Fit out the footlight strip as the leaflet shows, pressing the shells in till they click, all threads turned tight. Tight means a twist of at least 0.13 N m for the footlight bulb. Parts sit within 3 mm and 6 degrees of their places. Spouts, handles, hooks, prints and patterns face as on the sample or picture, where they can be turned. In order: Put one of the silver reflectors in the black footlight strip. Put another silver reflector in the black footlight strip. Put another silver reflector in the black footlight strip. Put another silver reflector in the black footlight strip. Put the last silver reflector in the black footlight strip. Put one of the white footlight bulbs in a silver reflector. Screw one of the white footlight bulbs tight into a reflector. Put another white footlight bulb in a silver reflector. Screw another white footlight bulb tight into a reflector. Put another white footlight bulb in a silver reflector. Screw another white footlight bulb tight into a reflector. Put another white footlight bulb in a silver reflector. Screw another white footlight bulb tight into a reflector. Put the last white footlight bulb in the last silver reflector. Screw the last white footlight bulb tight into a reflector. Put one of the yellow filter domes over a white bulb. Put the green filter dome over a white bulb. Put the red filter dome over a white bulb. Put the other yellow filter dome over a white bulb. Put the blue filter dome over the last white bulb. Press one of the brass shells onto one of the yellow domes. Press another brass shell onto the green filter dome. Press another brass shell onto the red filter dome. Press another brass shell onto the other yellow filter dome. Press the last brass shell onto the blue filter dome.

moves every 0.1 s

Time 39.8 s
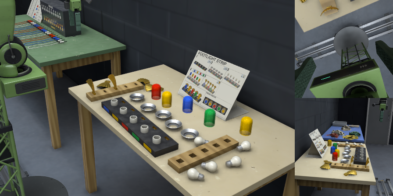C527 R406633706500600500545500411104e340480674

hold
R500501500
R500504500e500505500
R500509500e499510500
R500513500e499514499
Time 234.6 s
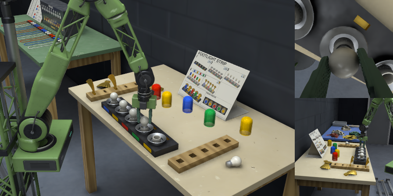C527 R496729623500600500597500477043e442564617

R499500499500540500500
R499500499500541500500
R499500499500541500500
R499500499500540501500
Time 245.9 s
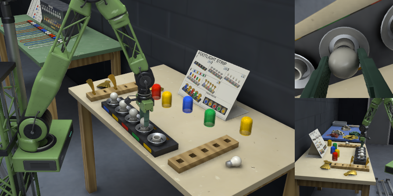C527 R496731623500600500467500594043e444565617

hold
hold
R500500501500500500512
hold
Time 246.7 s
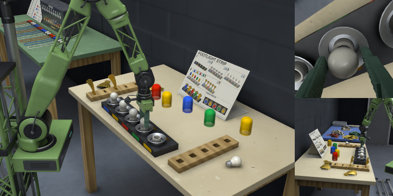C527 R496731623500600500468500595055e444565617

R500500500500468500500
R500500499500461500500
R500500500500459500500
R500500500500459500500
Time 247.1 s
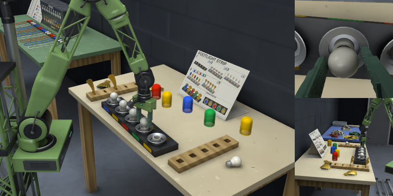C527 R496731623500600500419500558055e444565617

R500500500500460500500
R500500500500460500500
R500500500500460500500
R500500500500460500500
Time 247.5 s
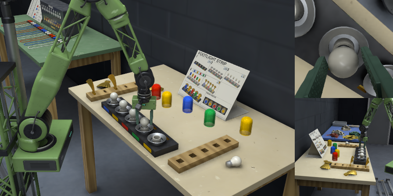C527 R496731623500600500400500501055e444565617

R500500500500460500500
R500500500500460500500
R500500500500459500500
R500500500500459500500
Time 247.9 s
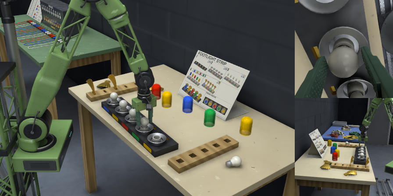C527 R496731623500600500414500449055e443565617

R500500500500460501500
R500500500500460501500
R500500500500460500500
R500500500500460499500
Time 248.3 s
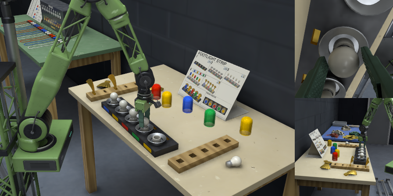C527 R496731623500600500466500406055e444565617

R500500500500460500500
R500500500500460500500
R500500500500460500500
R500500500500459500500
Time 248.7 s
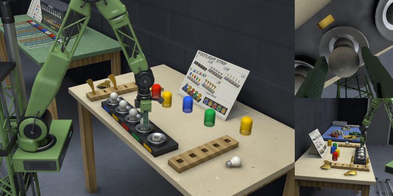C527 R496731623500600500527500404055e444565617

R500500500500459500500
R500500500500460500500
R500500500500460500500
R500500500500460500500
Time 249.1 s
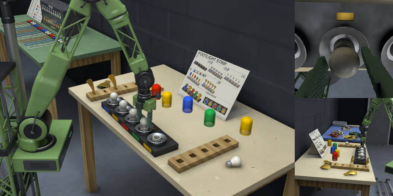C527 R496731623500600500578500437055e444565617

R500500500500460500500
R500500500500460500500
R500500500500460500500
R500499500500459500500
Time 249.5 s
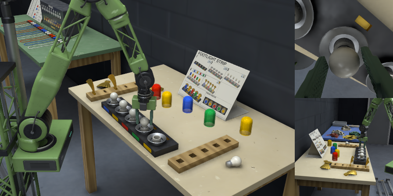C527 R496731623500600500599500486055e444565617

R500500500500459500500
R500500500500460500500
R500500500500463500500
R500500500500477500500
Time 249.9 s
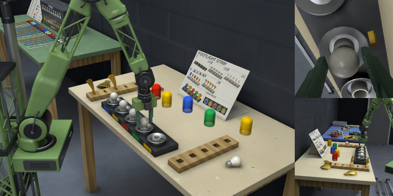C527 R496731623500600500588500548055e444565617

R500500500500492500500
hold
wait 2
R500500500500500500484
hold
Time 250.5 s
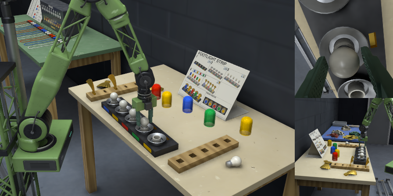C527 R496731623500600500586500551055e444565617

hold
hold
hold
hold
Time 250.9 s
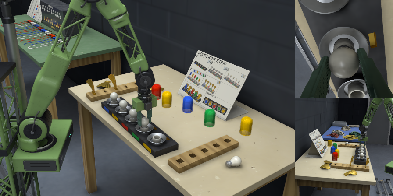C527 R496731623500600500586500551042e444565617

R500500500500503500500
R500500500500517500500
R500500500500533500500
R500500499500539500500
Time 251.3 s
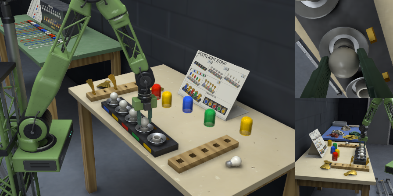C527 R496731623500600500594500534042e444565617

R500500499500540500500
R500500499500540500500
R500500500500540500500
R499500500499540500500
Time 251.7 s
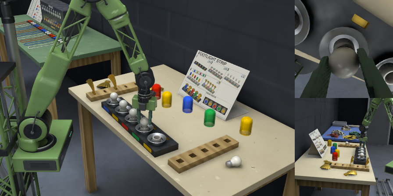C527 R496731623500600501597500474042e444565617

R499500499499540500500
R499500499500541500500
R499500499500541500500
R499500500500540500500
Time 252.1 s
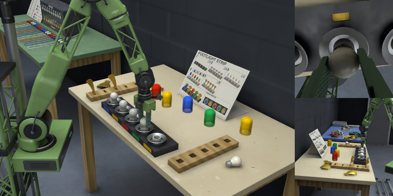C527 R496731623500600500557500418042e444565617

R499500500500540500500
R499500500500540500500
R499500500500540500500
R499500500500540500500
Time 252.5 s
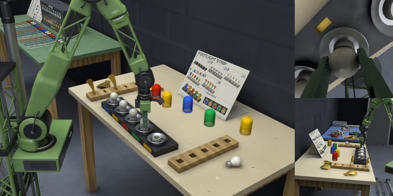C527 R496731623500600500500500400042e444565617

R499500500500541501500
R499500500500541501500
R499500500500540500500
R499500500500540500500
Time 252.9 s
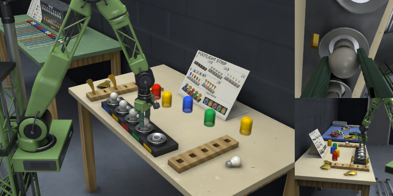C527 R496731623500600500448500414042e444565617

R499500500500540500500
R499500501500540500500
R499500501500541501500
R499500501500541501500
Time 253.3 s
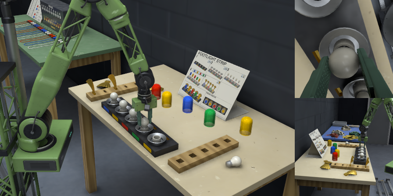C527 R496731622500600500405500467042e444565617

R499500501500540500500
R499500501500540500500
R499500501500540501500
R500500501501540500500
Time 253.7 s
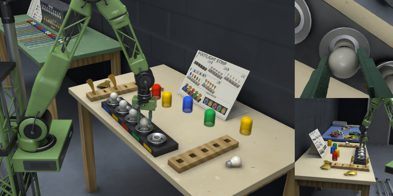C527 R496731622500600500404500528042e444565617

R500500501501540500500
R500500501500541500500
R500500501500541500500
R500500501501541500505
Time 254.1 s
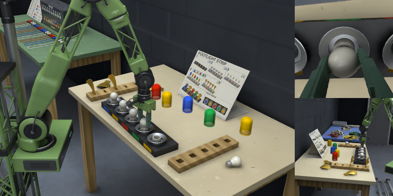C527 R496731623501600500437500577043e444565617

R499500500500539501500
R499500500500526501500
hold
hold
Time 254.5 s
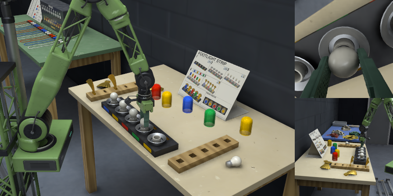C527 R496731623500600500468500595042e444565617

hold
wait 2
R499500500500502500515
hold
hold
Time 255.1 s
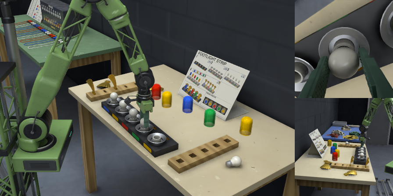C527 R496731623500600500469500595052e444565617

hold
hold
hold
R500488500
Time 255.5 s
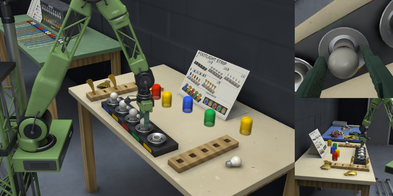C527 R496731623500600500470500595057e444565617

R501476500
R502470499500498500500
R507472496500494501500
R517478491500485503500
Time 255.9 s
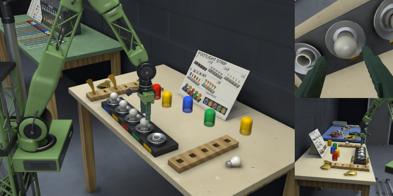C527 R497720622499600500466500594057e434560615

R528487486499475505500
R536497483499469507500
R538502480500466507500
R540506479501465507500
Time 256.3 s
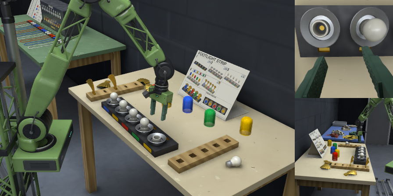C527 R514717613489599497425494565057e444565613

R540508479502465508500
R541509478502465509500
R541509478503465509500
R541508479504465509500
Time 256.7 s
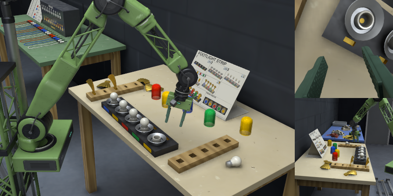C527 R529720605479598494405482524057e462575609

R541508478505465509500
R542509479506466510500
R542509478507466511500
R542508478508466511500
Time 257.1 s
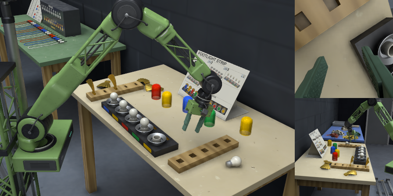C527 R550724594467594489413466465057e480588605

R541508478509467511500
R541508478510468511500
R542509478511469512500
R542509479511470513500
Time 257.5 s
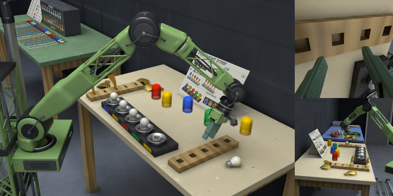C527 R566727585459590486442462428057e497605600

R542509479512470513500
R541508479513471513500
R541508479514472513500
R540508479515474512500
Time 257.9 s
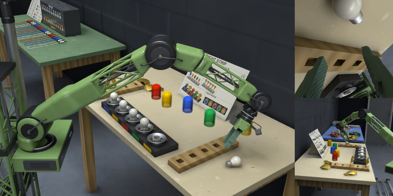C527 R584730575448584483486472405057e514627596

R538508480516476512500
R533508482514479511500
R528510485512482510500
R517508489509488507500
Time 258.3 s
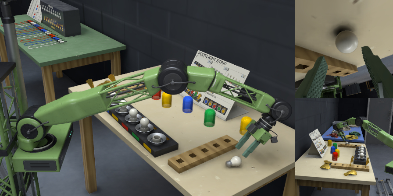C527 R599734567440578483521495402057e527653591

R507507493505494504500
R500503497
R500502500500499500500
hold
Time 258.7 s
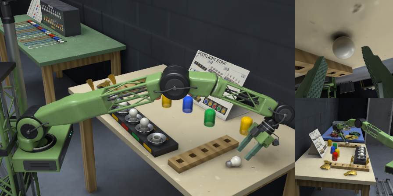C527 R601736566438577483527500404057e529658589

hold
R493508498
R487516497500499500500
R486517496
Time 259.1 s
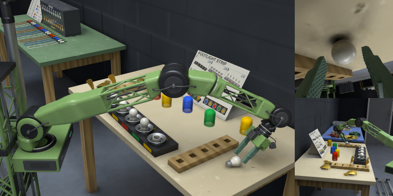C527 R597740565438577483527500404057e528656589

R488515497
R490512497
R493508498
hold
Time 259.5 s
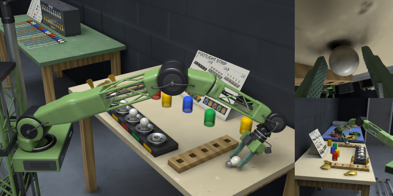C527 R593745564438577483527500404057e526653588

R500501500
hold
hold
R500500500500500500483
hold
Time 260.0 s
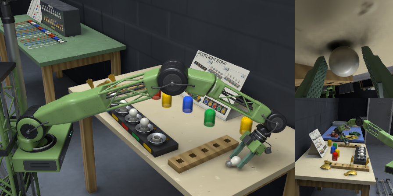C527 R593745564438577483527500404055e526653588

hold
hold
hold
hold
R499492501
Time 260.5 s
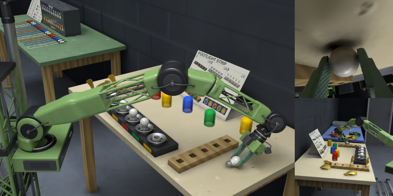C527 R593745564438577483527500404043e526653588

R496485502502498500500
R487483505509493501500
R478486509516488502500
R468487514522483503500
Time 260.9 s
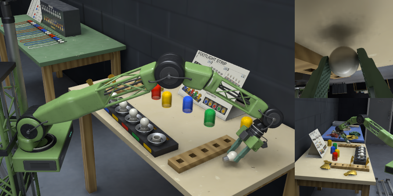C527 R588739566439578486537513408043e522643588

R460487518527479502500
R456487519530477501500
R455487519531476500500
R455489519530476498500
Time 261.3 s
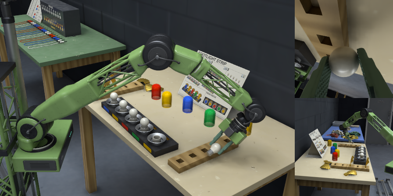C527 R569734574440580500564547439043e510623589

R455489519530477497500
R454488520530477496500
R455489520529477494500
R454487519528477493500
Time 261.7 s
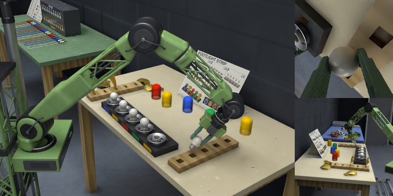C527 R549729583444581515581558490043e496605588

R454488519528478492500
R455488520527478490500
R455488519526479489500
R454488519524479488500
